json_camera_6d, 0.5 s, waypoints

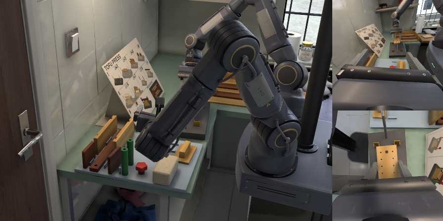R 97 -60 1642, -10 99 -5, -99 -9 13, 58. L -18 10 1199, 7 -34 94, 97 24 1, 110. Base. Camera 1598, 3 -89 -45
{"right": {"position": [0.097, -0.060, 1.642], "rotation": [-0.123, -0.060, -0.991, -0.988, -0.092, 0.128], "gripper": 0.058}, "left": {"position": [-0.018, 0.010, 1.199], "rotation": [0.229, -0.910, -0.347, 0.971, 0.240, 0.010], "gripper": 0.110}, "base": [0.000, 0.000, 0.000]}

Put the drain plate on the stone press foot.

{"right": {"position": [0.097, -0.017, 1.667], "rotation": [-0.129, -0.061, -0.990, -0.986, -0.095, 0.135], "gripper": 0.055}, "left": {"position": [-0.018, 0.010, 1.199], "rotation": [0.229, -0.909, -0.348, 0.971, 0.241, 0.010], "gripper": 0.110}, "base": [0.000, 0.000, 0.000]}
